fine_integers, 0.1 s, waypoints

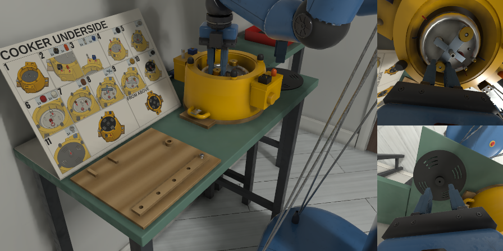R 320 -292 75, 0 0 -100, -34 94 0, 42. L 428 -14 117, 0 0 -100, -98 -21 0, 23. Base. Camera 88 840 520, 38 -75 -54, -89 -45 0
32015,-29203,7457,-5394,30920,-40,4169,42806,-1437,11711,24446,-19706,-59,2317,0,0,0

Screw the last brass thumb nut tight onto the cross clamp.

31966,-29187,7448,-5394,30920,-43,4169,42864,-1439,11691,18879,-25082,-2,1452,-24,42,4
